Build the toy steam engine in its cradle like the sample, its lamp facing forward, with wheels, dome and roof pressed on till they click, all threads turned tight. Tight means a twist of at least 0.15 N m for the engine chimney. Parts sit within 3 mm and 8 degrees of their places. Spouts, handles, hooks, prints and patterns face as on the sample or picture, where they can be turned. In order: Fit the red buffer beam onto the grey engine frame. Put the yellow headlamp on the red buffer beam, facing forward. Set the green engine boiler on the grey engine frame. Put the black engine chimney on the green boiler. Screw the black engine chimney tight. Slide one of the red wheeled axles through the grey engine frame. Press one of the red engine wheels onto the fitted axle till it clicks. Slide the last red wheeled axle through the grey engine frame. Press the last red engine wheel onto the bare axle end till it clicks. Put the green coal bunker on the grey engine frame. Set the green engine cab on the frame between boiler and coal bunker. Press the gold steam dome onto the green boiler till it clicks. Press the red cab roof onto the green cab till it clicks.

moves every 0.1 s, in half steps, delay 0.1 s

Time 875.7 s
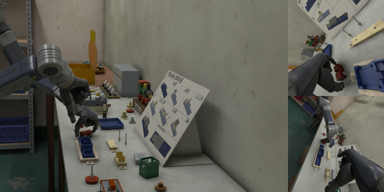C513 R453583527527594519504479598072t515488623i515606624m506543574r490540567l479539560e378578501 L447629614482594529424506436040t515491624i515415625m506456575r490460566l478461559e381579639

Lt501479497i501520497m500500498r500500498l500500499
Lt499506500i499494500m500500501r500500501l500500501
Lt500507500i500493500
Lt500509500i500492500
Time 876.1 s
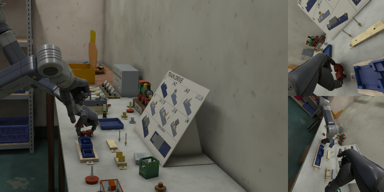C513 R453583527527594519504479598072t515488623i515606624m506543574r490540567l479539560e378578501 L447629613482594529424506436031t515484624i515422625m506456573r490460565l479461559e382579639

Lt500504500i500497500
Lt500494500i500510500
Lt500495500i500506500
Lt501490500i501507500r500500499l500500499
